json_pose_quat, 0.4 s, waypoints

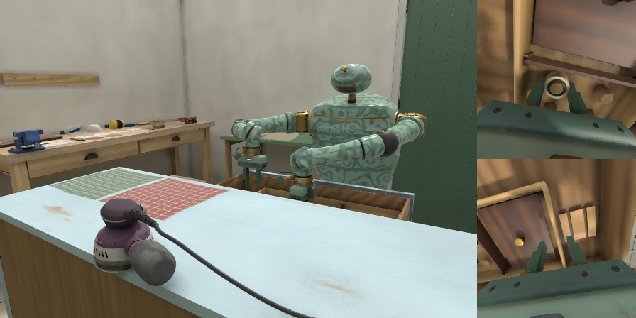R 565 -268 97, 0 0 -100, 0 -100 0, 41. L 609 -31 24, 0 1 -100, -100 0 0, 42. Base. Camera 1622 386 486, -81 -55 -22, -56 83 -2
{"right": {"position": [0.565, -0.268, 0.097], "rotation": [0.002, -1.000, -0.001, 0.001], "gripper": 0.041}, "left": {"position": [0.609, -0.031, 0.024], "rotation": [0.004, -0.707, 0.707, 0.003], "gripper": 0.042}, "base": [0.000, 0.000, 0.000]}

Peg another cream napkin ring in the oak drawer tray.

{"left": {"position": [0.609, -0.030, 0.032], "rotation": [0.003, -0.707, 0.707, 0.004], "gripper": 0.053}}
